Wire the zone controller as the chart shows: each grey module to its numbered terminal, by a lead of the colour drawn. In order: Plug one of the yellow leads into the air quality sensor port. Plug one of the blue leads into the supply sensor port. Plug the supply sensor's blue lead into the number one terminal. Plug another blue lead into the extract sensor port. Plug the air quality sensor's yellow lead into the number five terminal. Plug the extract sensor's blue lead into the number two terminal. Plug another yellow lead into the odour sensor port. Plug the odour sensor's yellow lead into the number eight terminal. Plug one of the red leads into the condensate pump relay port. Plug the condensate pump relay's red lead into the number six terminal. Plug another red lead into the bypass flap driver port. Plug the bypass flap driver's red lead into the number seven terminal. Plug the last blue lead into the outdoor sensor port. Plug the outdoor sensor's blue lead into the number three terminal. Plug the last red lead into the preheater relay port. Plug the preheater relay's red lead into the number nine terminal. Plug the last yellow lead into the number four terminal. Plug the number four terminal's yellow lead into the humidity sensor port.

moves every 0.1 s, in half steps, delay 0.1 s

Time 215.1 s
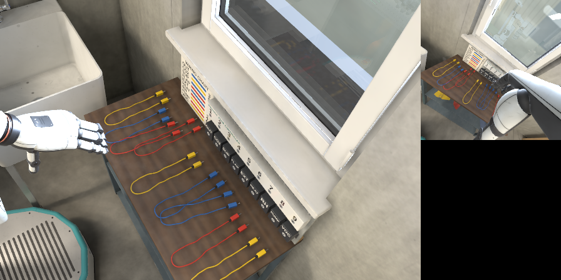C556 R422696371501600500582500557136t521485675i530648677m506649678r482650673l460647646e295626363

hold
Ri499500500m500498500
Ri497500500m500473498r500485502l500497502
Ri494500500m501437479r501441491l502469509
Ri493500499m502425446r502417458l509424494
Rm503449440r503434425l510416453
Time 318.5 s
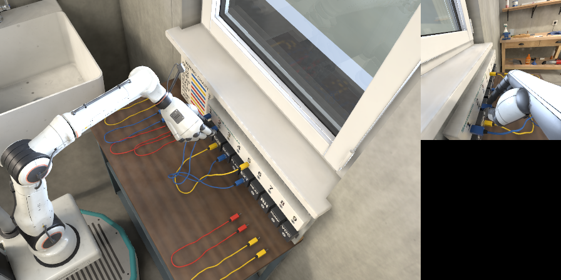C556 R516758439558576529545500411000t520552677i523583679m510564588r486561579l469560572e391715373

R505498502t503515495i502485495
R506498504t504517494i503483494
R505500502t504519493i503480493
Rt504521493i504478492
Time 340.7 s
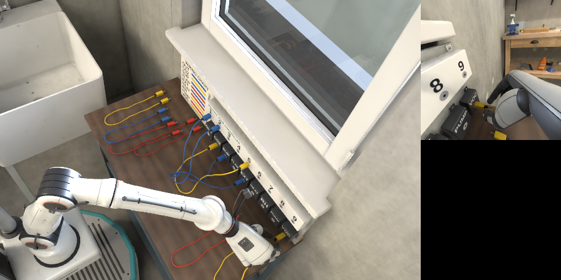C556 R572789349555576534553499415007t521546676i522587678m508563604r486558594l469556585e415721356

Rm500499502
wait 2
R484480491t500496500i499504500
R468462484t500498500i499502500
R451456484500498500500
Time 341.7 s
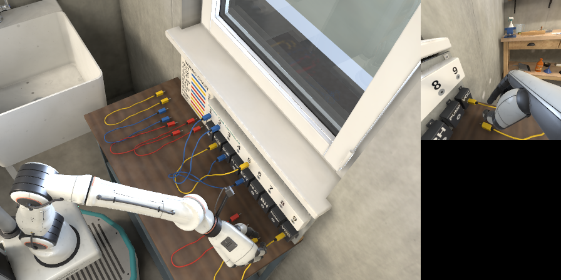C556 R553780348554577535556499417004t521548676i522585678m509562605r486557594l469556585e396714357

R441522518500494504500t500503500i501495500
R467542521500494504500t500503500i501495500
R485550523500494504500t500504500i500495500
R495536515i500495500
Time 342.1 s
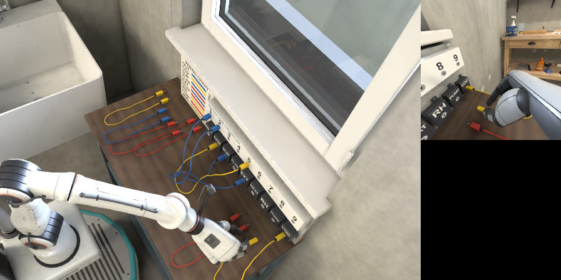C556 R544788352550578536559499420000t522552676i523579678m509562605r486557594l469556585e390713357

R498510505t500504500i501495500
Rt500504500
Rt500504500i500498500
Rt500504500
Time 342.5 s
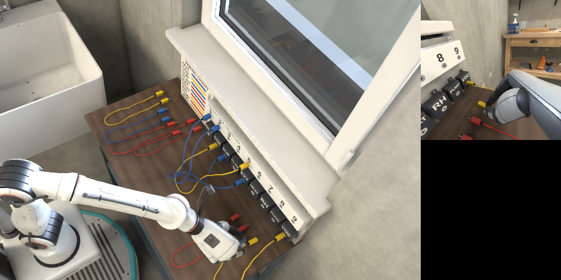C556 R544790353550578537560500420000t522556677i524575679m509562605r486557594l469556585e391713357

Rt500503499i500494499r500500499l501500499
Rt500504498i501494498m500500496r500500496l501500497
Rt500503499i501496499r500500496l501500496
hold
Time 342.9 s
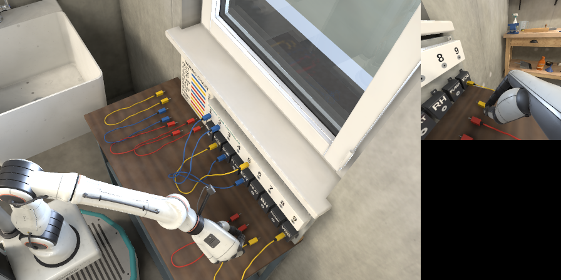C556 R544790353550579537560500420000t521555677i524572678m509562602r486557591l470556582e391713357

Rl500500499
Rt500505499
Rm500500499
hold
R503502503500504500500t500503499i500498499m501500500
R515510511500514500500m500500501
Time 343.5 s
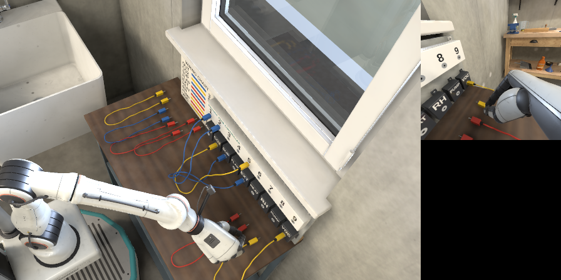C556 R545790353550578536559500419000t521556677i524574679m509562601r486557590l470556581e391714357

R527518520500522500500r500500501l501500501
R531522520499522498500t500503499i500502500m500500502r500500502
R528528517499516498500m500500502r500500502l500500502
R520526507500508500500t500501499i499505501m500500502
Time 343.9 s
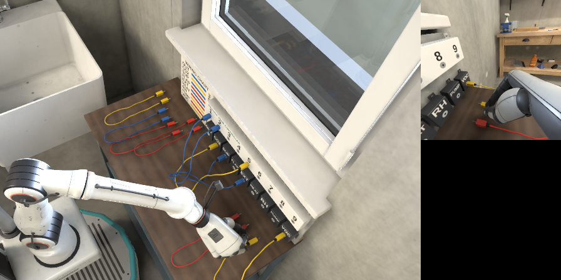C556 R550794356555578530548500412000t521554677i524572678m509562602r486557591l470556582e399715359

R510516498500504500500t500494499i498512502m500500502r500500502
R505504492t500488499i499513500m500500502l501500501
R505498490t500488499i497520501
R504498488t500492500i498516500
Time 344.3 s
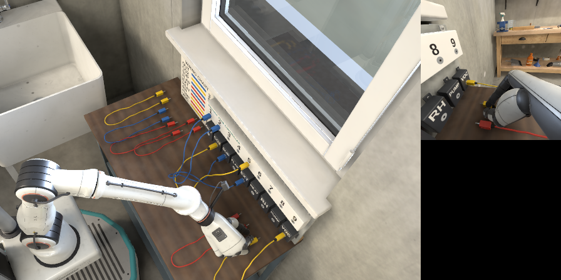C556 R553798355555578528545500411004t521546676i523581679m509562605r486557593l470556584e402716359

R504498488i499509499l500500501
R504500488i500502499
R505500490t500501500i500499499
R504506492
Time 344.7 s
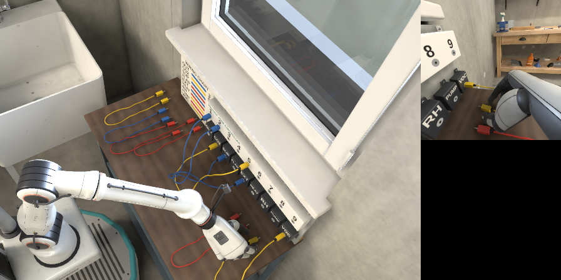C556 R554798353555578528545500411015t521541676i522592678m509562605r486557594l470556585e403716359

R503512497t501500500i499501500
R500518500t500502500i500499500
R500522500t501506499i501494499m500500497r500500498l500500498
R500516500t500502500i500498500m499500500r499500500l500500499
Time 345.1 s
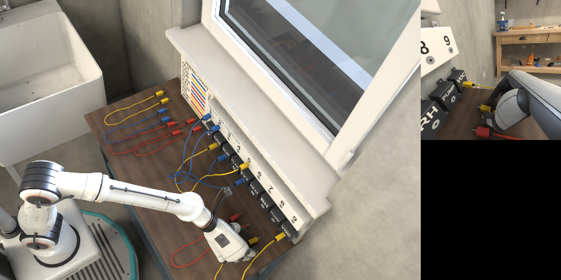C556 R555801352555578528545500411013t521542676i522591678m509562605r486557593l470556585e405717359

R500508500t499498500i500502500r500500501l501500500
R498508501t498497501i499504501l501500501
hold
Rt498502501i500499501
Rt498503501i500497501
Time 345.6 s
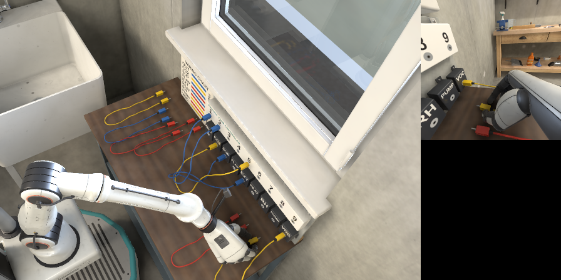C556 R555802352556578528545500411009t523545676i523589678m508562605r486557594l470556585e405717359

Rt498504500i500496500
Rt498506500i500493500m501500500
Rt498507499i500493499
Ri500494499
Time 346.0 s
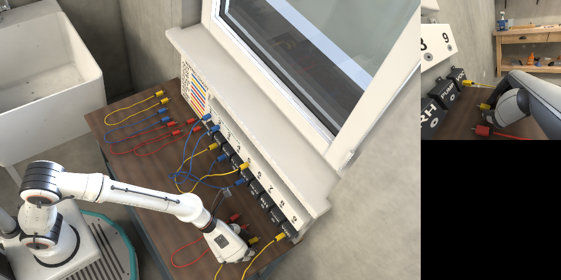C556 R555801352556578528545500411004t524548677i523584679m509562605r486557594l470556585e405717359

Rt498502499i500497499
Rt498510497i501489497m500500498r500500498l500500498
Rt500518494i503481494m500499495r500500496l500500496
Rt500524492i504477491r500500496l501500496
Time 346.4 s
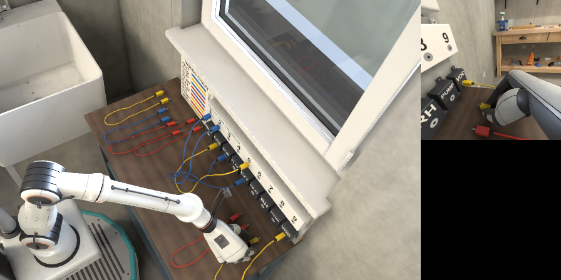C556 R555801352556578528545500411001t524550677i523582678m509562604r486557593l470556583e405717359

Rm500500495r500500496l501501496
Rm500500495r500500496l501501496
Rm500500496r500500496
Rm500500496r500501496l500501497
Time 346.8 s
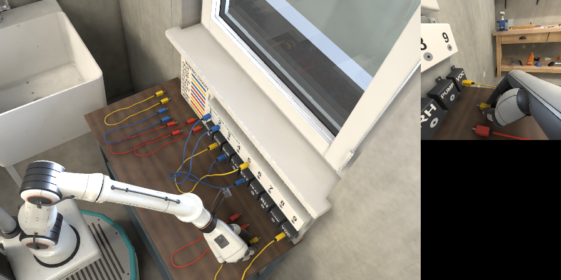C556 R555802352556578528545500411000t524551677i523581678m509562597r486557587l470557578e405717359

Rm500500496r499501496l500501497
R497484499m500500496r499501496l500501497
R495448498m500501496l500501497
R496414501500498500500t501519493i503481493r500502498l500501498
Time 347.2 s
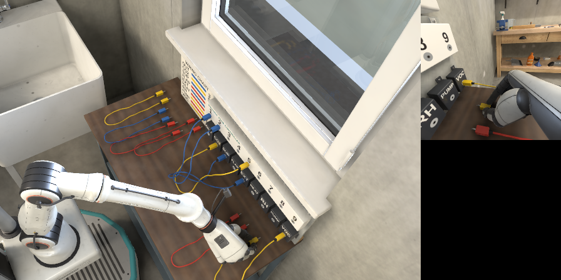C556 R555797352556578528545500411000t523551677i523581678m509562591r486558582l469558574e403716359

R501404508500496500500t501521493i503479492m500502498r500502498
R506410515500494500500t501519494i502481493m500501498
R506410517500494500500t501521493i503479492r499502499
R508410516500494500500t502523492i504478492
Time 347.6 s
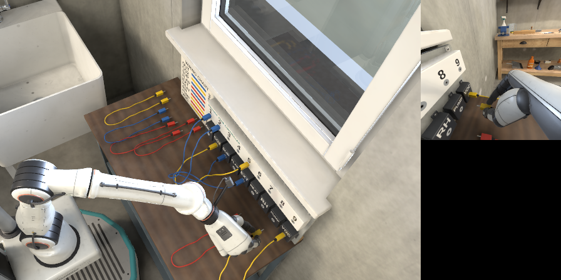C556 R555780354555578530548500412000t523551677i523581678m509564589r486560580l469559573e399715359

R508412516500494500500
R510422515r500501499
R513434517500496500500
R520458518
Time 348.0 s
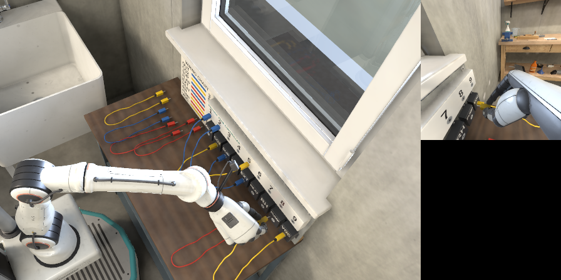C556 R558760358553579531551500414000t523551677i523581678m509564589r486561579l469559572e400716359

R525480521
R521494516
hold
hold
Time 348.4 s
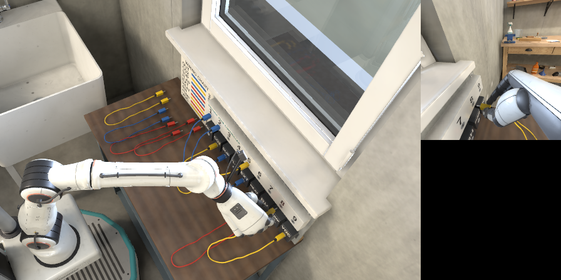C556 R562758361553579531551500414000t523551677i523581678m509564589r486561579l469559572e405717360

Rt501516495i502484494
Rt501510497i501490497l500501499
hold
hold
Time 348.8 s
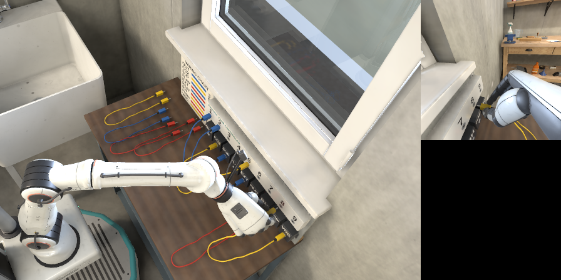C556 R562758361553579532551500414001t523551677i522582679m509564589r486561579l469560572e405717360

R501498502499502498500l501499500
R504496505499504498500
R505498507500504500500
R506496504500504500500
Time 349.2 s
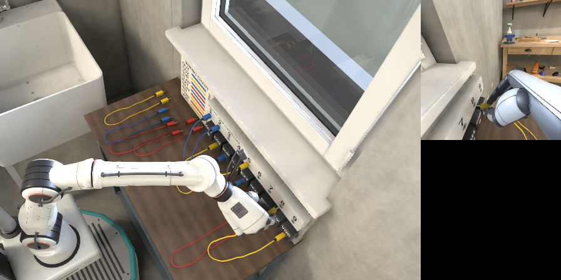C556 R563758362554578530550499413001t523551677i522582679m509564589r486561579l469559572e406717360

hold
hold
hold
hold
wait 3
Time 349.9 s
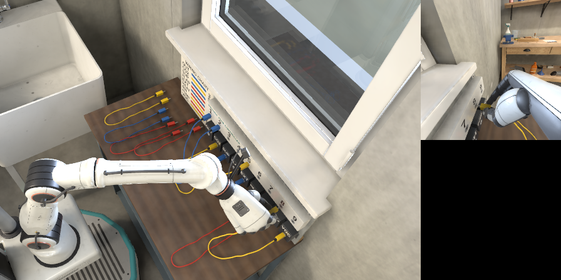C556 R564757362555578530548499413001t523551677i522582679m509564589r486561579l469559572e406717360

R499500503
R501500504
R503500503
R503498503
R503498503
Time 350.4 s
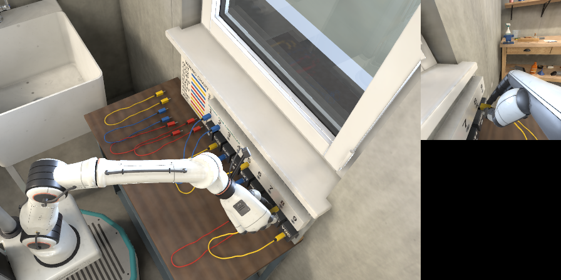C556 R564758363555578530549499413001t523551677i522582679m509564589r486561579l469559572e407718361

R501498504
R501498504
R504498505t502511497i502487496
R504500505t502513496i502485495
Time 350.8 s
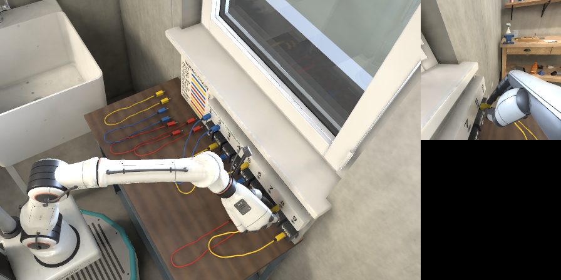C556 R565758363555578530548499412001t522551677i522582679m509564589r486561579l469559572e408718361

R504500505t503516495i503483494
R504500505t503518494i503481493
Rt503520493i504479492
Rt503522492i504477491
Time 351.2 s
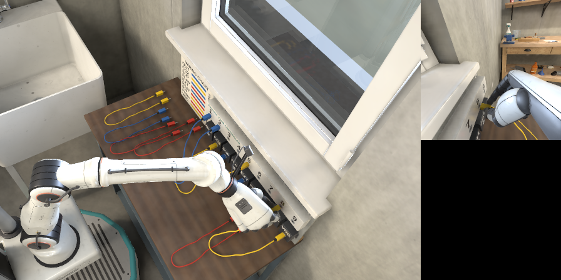C556 R566758364555578529548499412000t523551676i523581678m509564589r486561579l469559572e409718361

hold
hold
R500498500t503519494i504480493
R497498499t502513496i502486495
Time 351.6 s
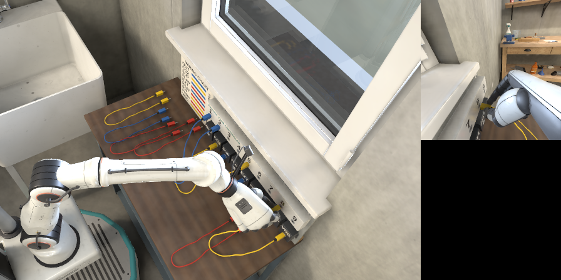C556 R566758364555578530548499413000t523551676i523581678m509564589r486561579l469559572e409718361

Rt501505499i501495499
Rt499500500i499500500
Rt500499500i500501500
Rt500498499i500501499
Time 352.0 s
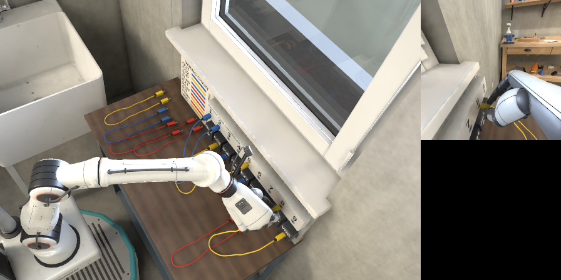C556 R566758364555578530549499413003t523550677i522583679m509564589r486561579l469559572e409718361

Rt500498499i500502499
Rt500495500i499506500m500499502r500499502l500499502
Rt499496500m500500503l501496504
Ri499503500m500498510r500497508l500499506
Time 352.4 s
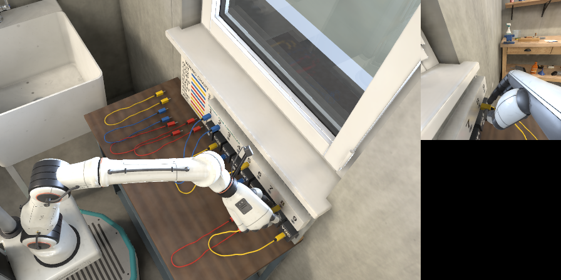C556 R566758364555578530549499413010t522545676i522589679m510563590r486560581l469557574e409718361

Rt499499500m500499506r500498505l501499504
R497500499m499499510r500496506l501499508
R492502495502498499500i500499500m499500507r500497505l501499506
R485506489503494497500m499500507l501500505
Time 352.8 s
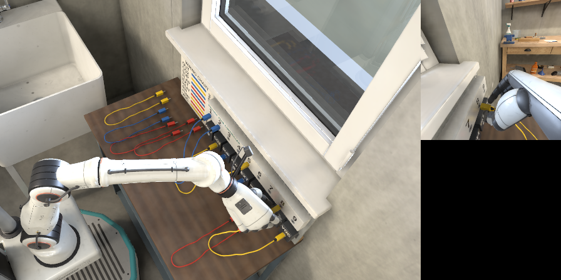C556 R565758364555578530549500413010t522544676i522589678m509561602r486555589l469555583e408718361

R482508486502492495500r500500503
R482508487503494497500r500501502
R488502492501496497500
Rr500501502
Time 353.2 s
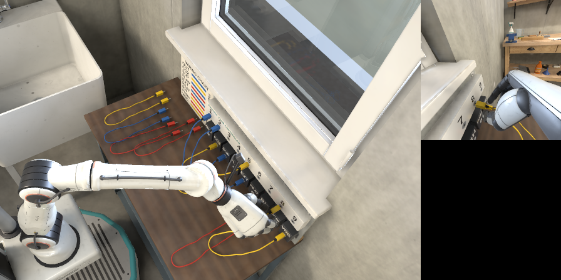C556 R562760361555576534553499415010t522544676i522589678m509561605r486556593l470556584e403716359

Ri501500500
Rt500502500i501496500
Rt500504500i501494500
Ri501494500
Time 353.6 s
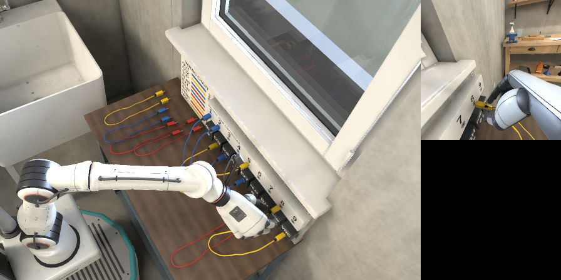C556 R562760361555576534553499415006t522546676i523585679m509561605r486556594l470556584e403716359

Rt500504500i501494499
Rt499503501i500494500
Rt499503500
Rt500505500i500495500
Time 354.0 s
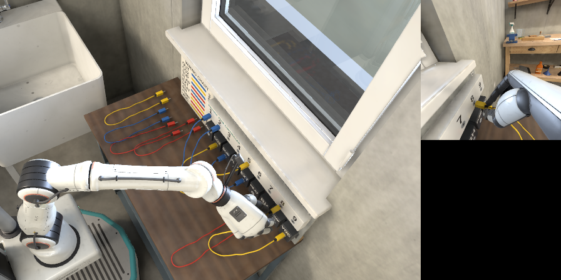C556 R562760361555576534553499415000t521550677i523579679m508561605r486556594l470556584e403716359

Rt500506500i499499500
Ri500500499
Rt501504499i501494499r500501500
Rt501507497i502488497m500500497r500501497l500500498
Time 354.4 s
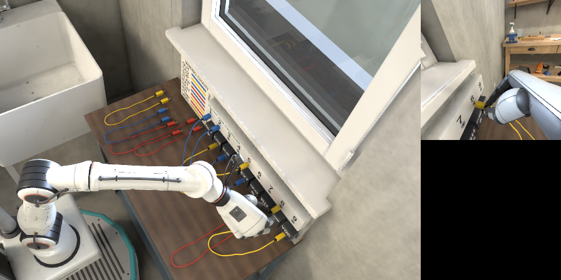C556 R562760361555576534553499415000t521554677i523579679m508562605r486557594l470556584e403716359

Rt501511496i502484495m501500495r500500496l501500496
Rt501513496i502485495r500500496
R505498507m500500495r500500496l501501496
R509496514m500500496r500500496l501501496
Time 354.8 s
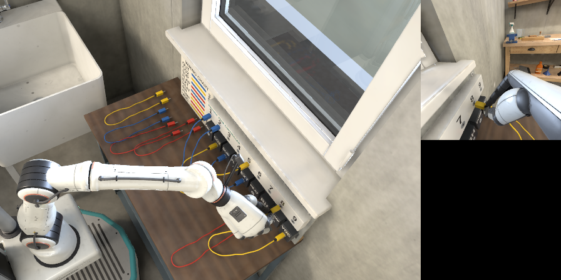C556 R562760361555576534553499415000t520554677i523576679m509562600r486557589l470556580e403716359

R513494518m500500496r500501496
R514496520m500500496r500501496l500501497
R511500519m500500496r499501496l500501497
Rm500500496r499501496l500501497
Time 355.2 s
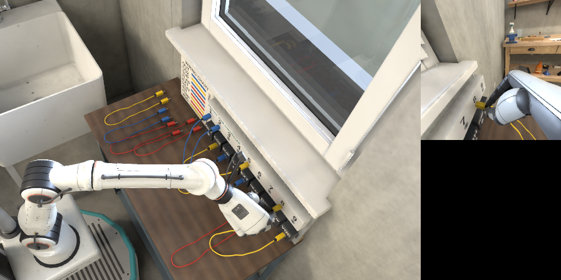C556 R564759363555576533552499415000t519555676i523577679m509562593r486558583l470558575e405717360

R501498504m500501496l500501497
R495498493
R495498493m500502498r500502498l500501499
hold
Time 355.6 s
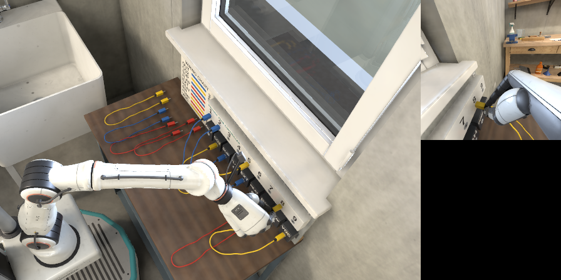C556 R564759362555576534553499415000t521554677i523576679m509563590r486559580l469559573e404717360

hold
Rr499502499
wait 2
Rt502510497i502488496m500500501r500500501
Rt501503498i501497498m500501504r500497504l500500503
Rt501495500i499508500m500496510r501495508l502495507
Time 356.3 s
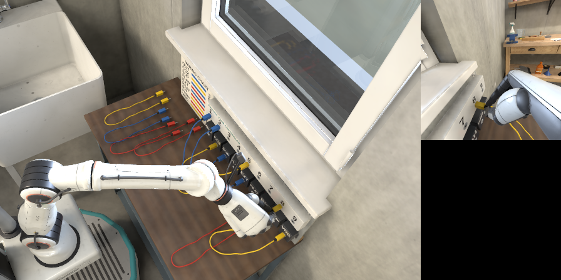C556 R563759362555576534553499415000t521553676i523577679m509564592r486559582l469559575e404717359

Rt500493500i499510499m500498513r500498512l502496510
Rt500493500i499510499r500500509l501498508
Rt500496500i499505500
Rt500499500m500500502r500500502l500500502
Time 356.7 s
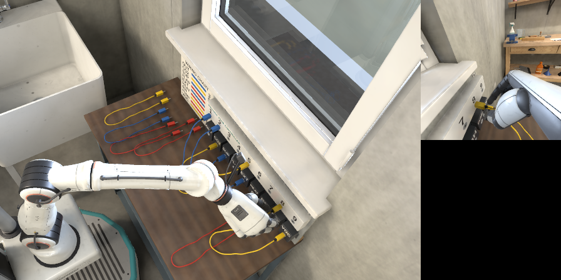C556 R563759362555576534553499415007t521546676i522587678m509562604r486557593l470556584e404717359

hold
Ri500499500
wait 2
R486480490t500496500i500504500
R470462482t500498500i500502500
R450458476
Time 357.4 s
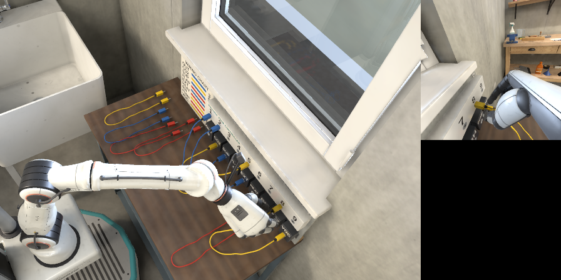C556 R560755360555576534553499415010t521544677i522589678m509562605r486557594l470555585e401716359

R435470475499498503500t500503500i500497500
R422480476t500505500i500495500
R417490478500498504500t500505500i500495500
R429508482t500504500i501494500
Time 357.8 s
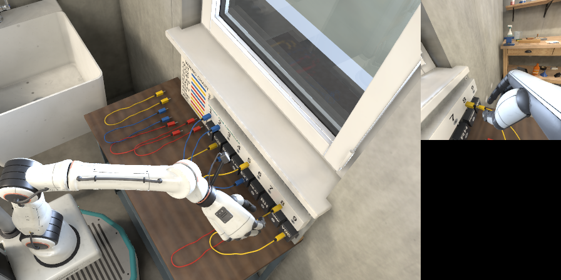C556 R547751356555576534554499416005t521547677i522585678m509562605r486557594l470555585e386713358

R446524488498500505500t500504500i501494500
R471542498t500504500i501494500
R491554505497498503500t500504500i500494500
R501564508t500504500i500495500
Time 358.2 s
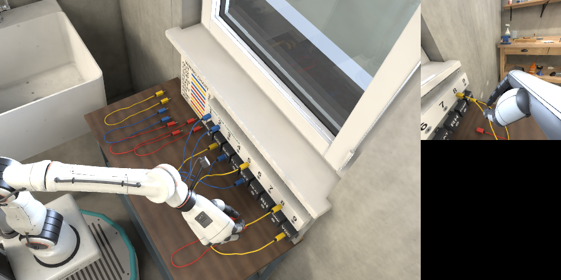C556 R537759354553578533554499416000t522553677i523577679m509562605r486557594l470555585e379712358

R504564509499498503500t500504500
R505566509t500505500
R505568509499500503500t500501499i501497499
R505566509499500503500t500504498i501494498m500500499r500500499l500500499
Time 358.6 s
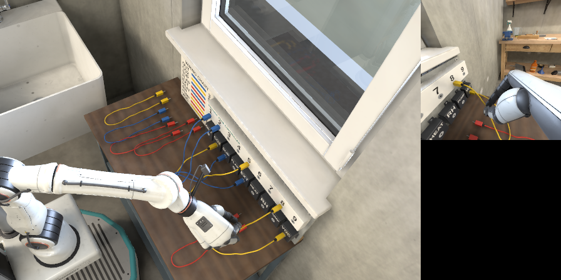C556 R538774356551579533555500417000t522556677i523575679m509562605r486557594l470555585e382713358

R505564509i501495498m500500497r500500497l500501497
R504564509499500503500t500506499i501492498m500500496r500500496l501500496
R504560509t501510497i502488496m500500495r500500496l501501496
R502538506t501512496i502486495m500500495r500500496l501501496
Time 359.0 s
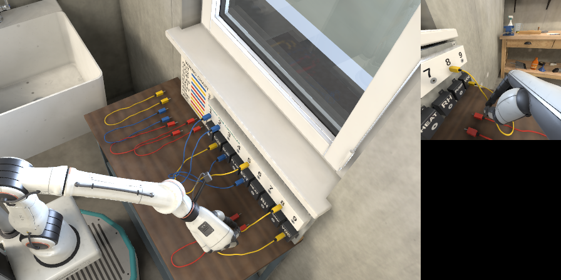C556 R540787358549580533555500417000t521556677i524573678m509562601r486557590l470556581e387713358

Rt501512496m500500496r500500496l501501497
Rm500500496r500501496l500501497
Rm500500496r500501496l500501497
R500498500500498500500m500500496r500501496l500501497
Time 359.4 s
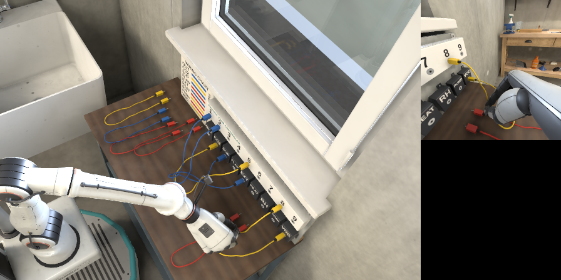C556 R540790359549580533555500417000t522556676i524572678m509562596r486558585l470557577e387713358

Rm500500496r500501496l500501497
Rm500501496r499501497l500501497
Rr499502498l500501498
R501500502t501514496i503485495m500501499
